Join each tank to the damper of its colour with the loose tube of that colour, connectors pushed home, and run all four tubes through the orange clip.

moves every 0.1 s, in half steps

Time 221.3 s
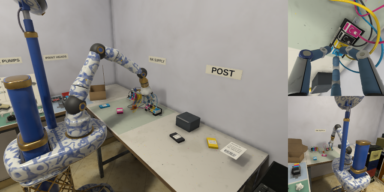C521 R510620542522596516576473559022t500479646i515509646m485509646e432522504

R444424458498486503500
R434436454496470502500
R438450456496458502500
R444458461496454502500
R451464465496460502500
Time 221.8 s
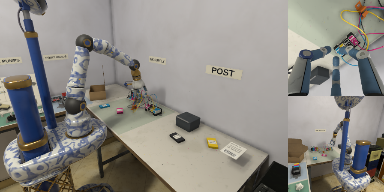C521 R493605531515597520554475580022t500479646i516509646m485509646e421510484

R458468470496472502500
R475482483498484503500
R491494495499494502500
hold
hold
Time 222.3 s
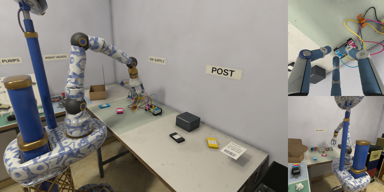C521 R489602528513597520546476585022t500479646i516509646m485509646e417508477

hold
B497503500
B490508500
B483513500
B477518500
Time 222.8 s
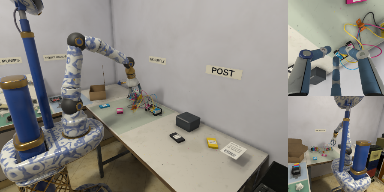C521 R482602528512597520546476585022t500479646i516509646m485509646e413508477

B473522500
B469525499
B466527499
B465528500
B466528500
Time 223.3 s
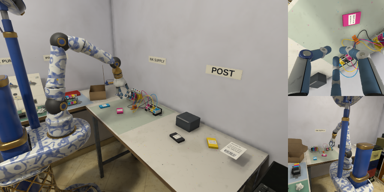C521 R460602529513597520546476585022t500479646i516509646m485509646e391508477

B468526500
B470523500
B475520500
B480516499
B487511500
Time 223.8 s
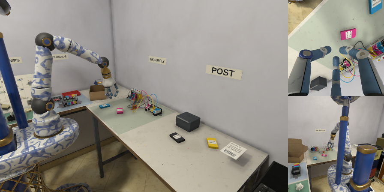C521 R442602529513597520546476585022t500479646i516509646m485509646e372508478

B494505500
hold
hold
hold
hold
